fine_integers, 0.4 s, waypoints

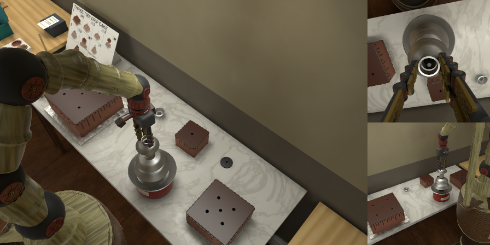R 442 129 358, 0 0 -100, 0 100 0, 37. Base. Camera 145 -493 1356, 36 48 -80, 78 -62 -2
44220,12929,35794,-10,31390,48,3726,0,0,0

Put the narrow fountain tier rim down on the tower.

44272,13021,35247,-10,31398,40,2749,7,-17,-1
